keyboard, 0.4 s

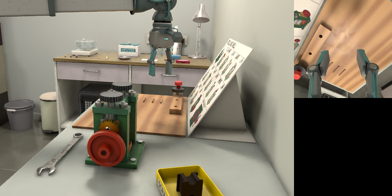R 50 173 918, 0 100 -1, -87 0 -49, 52. Base. Camera 336, 1 28 96, 100 -3 0

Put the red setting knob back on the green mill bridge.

> d37 f18 w81 q21 x4
